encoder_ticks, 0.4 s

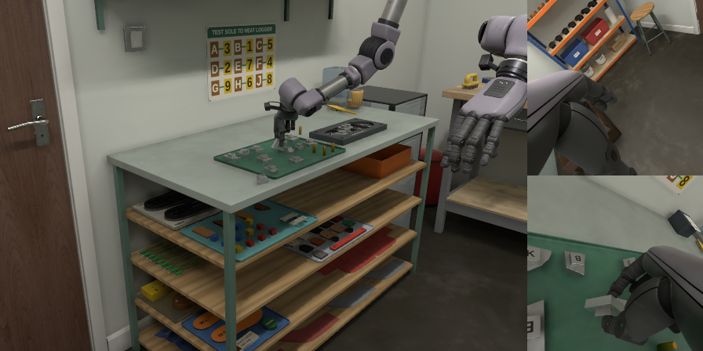R joints 10 8 57 -27 -83 119, 380 -448 908, 0 0 -100, -41 -91 0, 6, tips 14 33 124, 22 63 125, 5 45 63, -12 42 57, -28 40 51. L joints 22 23 85 23 -70 -2, 593 425 1133, 0 0 -100, -100 0 0, 96, tips 15 12 123, 26 -105 124, 5 -106 125, -16 -106 122, -40 -102 103. Torso joints 727. Base. Camera 1327 884 1389, -52 -78 -35, -84 55 1
2157,2135,2699,1744,1107,3404,6,14,33,124,22,63,125,5,45,63,-12,42,57,-28,40,51,2298,2304,3011,2312,1251,2023,96,15,12,123,26,-105,124,5,-106,125,-16,-106,122,-40,-102,103,727,0,0,2048

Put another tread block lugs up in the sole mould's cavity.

2169,2181,2723,1899,1083,3385,0,17,46,120,21,49,120,5,45,63,-12,42,56,-27,40,51,2298,2304,3011,2312,1251,2023,96,15,12,123,26,-105,124,5,-106,125,-16,-106,122,-40,-102,103,727,0,0,2048
